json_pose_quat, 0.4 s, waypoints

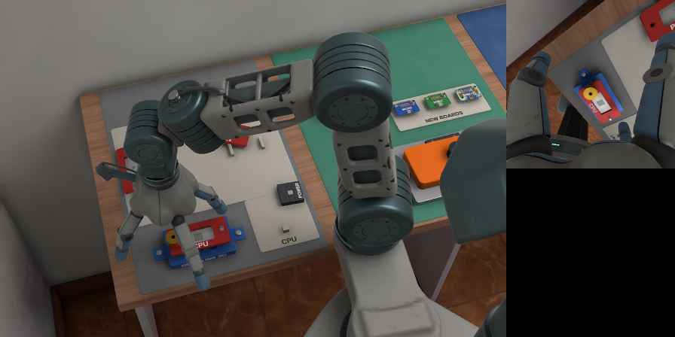R 453 56 924, 0 0 -100, -44 -90 0, 160, tips 0 -93 158, 122 0 140, 0 93 158, -122 0 140. Camera -20 461 1941, 35 -47 -81, -82 -58 -1
{"arm": {"position": [0.453, 0.056, 0.924], "rotation": [0.000, -0.974, 0.225, 0.000], "gripper": 0.160, "thumb": [0.000, -0.093, 0.158], "index": [0.122, 0.000, 0.140], "middle": [0.000, 0.093, 0.158], "ring": [-0.122, 0.000, 0.140]}}

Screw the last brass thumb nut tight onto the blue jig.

{"arm": {"position": [0.460, 0.050, 0.934], "rotation": [0.013, -0.989, 0.144, -0.020], "gripper": 0.131, "thumb": [0.000, -0.073, 0.157], "index": [0.124, 0.000, 0.138], "middle": [0.000, 0.074, 0.158], "ring": [-0.124, 0.000, 0.138]}}
